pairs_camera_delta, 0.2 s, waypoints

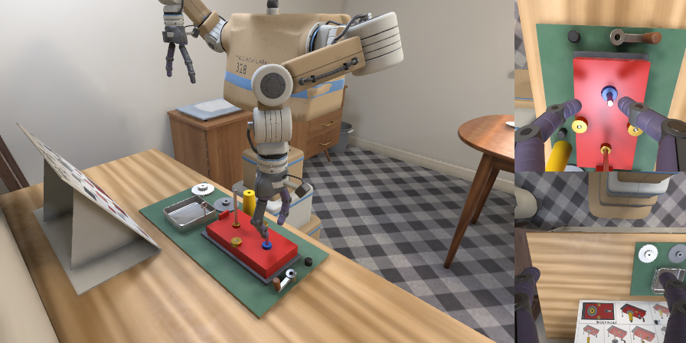R -250 -313 989, 1 88 47, 68 34 -65, 126, tips 0 -74 146, 0 74 147. L 34 120 669, 3 88 48, -65 38 -66, 39, tips 0 27 146, 0 -28 147. Base. Camera 522, 0 -88 -47

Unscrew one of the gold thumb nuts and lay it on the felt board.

R: position x=-1 y=+0 z=+0 rotation rx=-0.1 ry=-0.1 rz=+0.1 index index_x=+0 index_y=+0 index_z=+0 | L: position x=-20 y=-38 z=+55 rotation rx=-0.8 ry=-3.8 rz=-0.5 grip=-39 thumb thumb_x=+0 thumb_y=-12 thumb_z=-4 index index_x=+0 index_y=+18 index_z=-6 | base forward=+1 left=+0 turn_left=+0.0
